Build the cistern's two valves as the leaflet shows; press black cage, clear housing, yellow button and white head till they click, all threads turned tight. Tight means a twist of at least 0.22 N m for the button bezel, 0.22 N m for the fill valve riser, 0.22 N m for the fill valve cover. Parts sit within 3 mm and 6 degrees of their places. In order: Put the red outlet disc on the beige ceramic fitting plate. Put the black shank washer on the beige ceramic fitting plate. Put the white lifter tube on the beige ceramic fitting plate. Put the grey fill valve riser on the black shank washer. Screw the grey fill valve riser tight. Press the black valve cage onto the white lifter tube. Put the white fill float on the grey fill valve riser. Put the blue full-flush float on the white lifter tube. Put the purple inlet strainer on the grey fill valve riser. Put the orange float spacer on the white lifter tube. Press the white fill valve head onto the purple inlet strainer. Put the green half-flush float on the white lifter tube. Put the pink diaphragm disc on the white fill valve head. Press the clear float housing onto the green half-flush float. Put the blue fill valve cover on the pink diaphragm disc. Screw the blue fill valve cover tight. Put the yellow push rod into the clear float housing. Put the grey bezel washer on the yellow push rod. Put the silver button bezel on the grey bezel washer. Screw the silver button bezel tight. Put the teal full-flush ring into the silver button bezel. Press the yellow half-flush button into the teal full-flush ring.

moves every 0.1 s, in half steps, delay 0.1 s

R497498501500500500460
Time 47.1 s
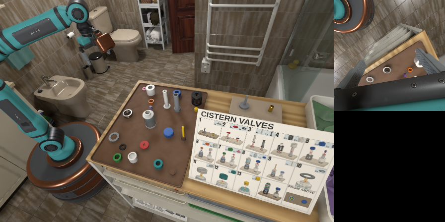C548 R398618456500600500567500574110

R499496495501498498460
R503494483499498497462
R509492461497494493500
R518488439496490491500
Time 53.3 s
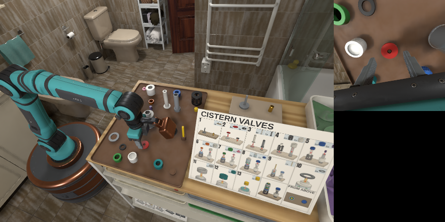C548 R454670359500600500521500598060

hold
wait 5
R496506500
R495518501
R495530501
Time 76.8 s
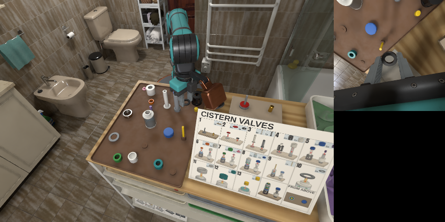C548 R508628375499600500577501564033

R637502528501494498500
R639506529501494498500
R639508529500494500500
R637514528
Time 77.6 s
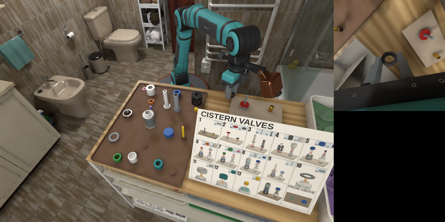C548 R558633385500600500572500569033

R631536527
R629542526501494498500
R626548527
R623556525501494498500
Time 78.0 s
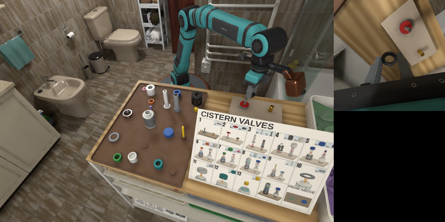C548 R580640389499600500570500572033

R618564524
R610574522500496500500
R599578522499496497500
R580578518499496497500
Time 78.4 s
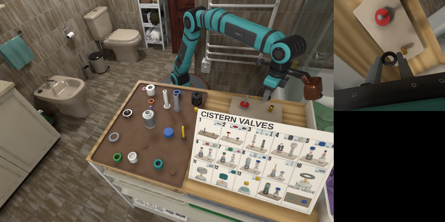C548 R600652393499600500568500573033

R559570514
R537554508
R522538506500498500500
hold
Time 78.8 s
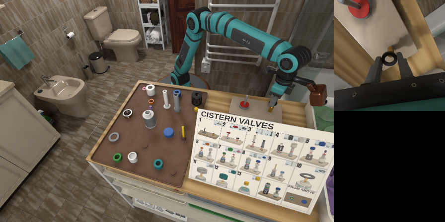C548 R608663395500600500567500574033

R501506503
hold
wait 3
R495496501
hold
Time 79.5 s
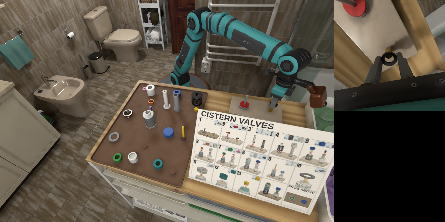C548 R609664395500600500567500575033

hold
hold
R497498501
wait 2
R496498502
R498502503
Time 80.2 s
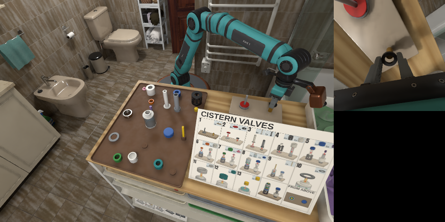C548 R608664395500600500567500575033

R498506503
R499508502
R499508502
R497506501
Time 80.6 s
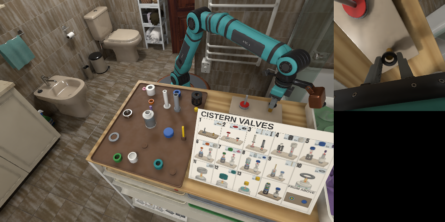C548 R608666395500600500567500575033

R497504501
R497502501
R499500502
hold
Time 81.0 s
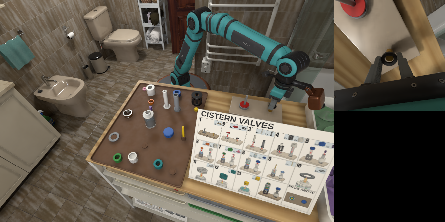C548 R608667395500600500567500575033

R500498504
R497498505
R495498504
R495496501
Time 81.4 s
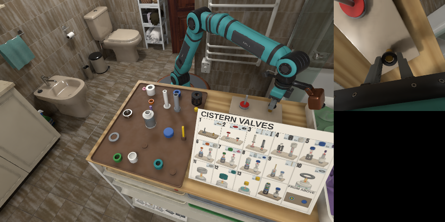C548 R608667395500600500567500575033

R496496500
R498496499
R498498499
R499500502
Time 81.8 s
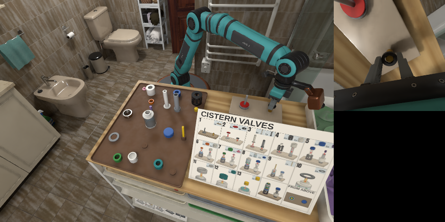C548 R608667395500600500567500575033

R498502503
R498506503
R499508502
R499510502
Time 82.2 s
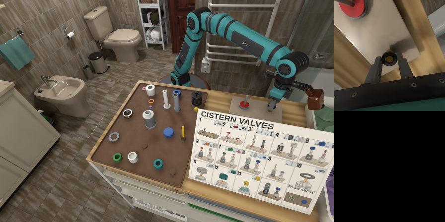C548 R608668395500600500567500575033

R499510502
R497510501
R497510501
R497512501
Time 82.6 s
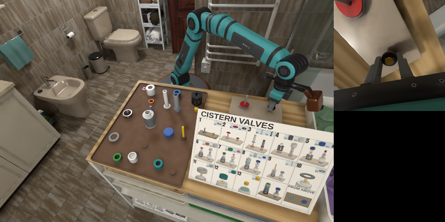C548 R608671395500600500567500575033

R498512503
R498510503
R498510503
R497510501
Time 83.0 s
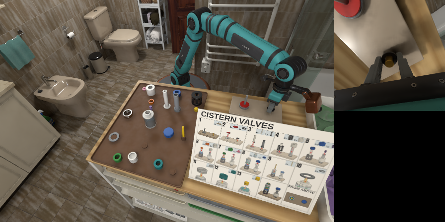C548 R608673395500600500567500575033

R497510501
R497510501
R499508502
hold
